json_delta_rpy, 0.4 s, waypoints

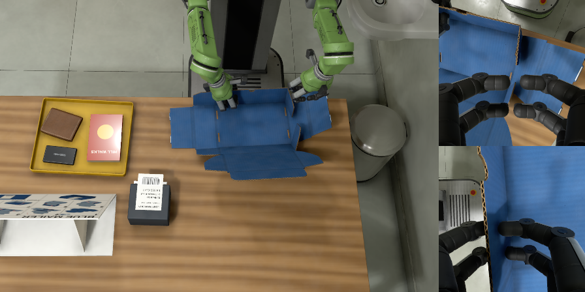R 420 -70 850, 0 36 -93, 100 0 0, 0, tips 18 -22 131, 18 -6 124, -18 -1 128, -18 -17 129. L 468 140 983, -3 -20 -98, -26 95 -19, 10, tips 18 16 125, 18 -10 123, -18 -11 123, -18 10 123. Base. Camera 1250 -186 2399, -40 4 -92, 1 100 4

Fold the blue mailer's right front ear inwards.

{"right": {"position": {"x": -0.1, "y": -0.2, "z": -0.4}, "rotation": {"roll": -0.3, "pitch": 0.1, "yaw": 0.1}, "thumb": {"thumb_x": 0.2, "thumb_y": 4.9, "thumb_z": -1.5}, "index": {"index_x": 0.5, "index_y": -10.0, "index_z": -7.7}, "middle": {"middle_x": 1.0, "middle_y": -14.0, "middle_z": -10.9}, "ring": {"ring_x": 0.5, "ring_y": 20.7, "ring_z": -13.5}}, "left": {"position": {"x": -36.8, "y": -30.4, "z": -22.8}, "rotation": {"roll": 9.6, "pitch": 14.3, "yaw": 43.2}, "grip": 0.27, "thumb": {"thumb_x": 0.0, "thumb_y": 8.9, "thumb_z": 4.9}, "index": {"index_x": 0.0, "index_y": -15.3, "index_z": 7.2}, "middle": {"middle_x": 0.0, "middle_y": -13.9, "middle_z": 7.0}, "ring": {"ring_x": 0.0, "ring_y": 15.0, "ring_z": 7.3}}, "base": {"forward": -0.1, "left": 0.0, "turn_left": 0.0}}
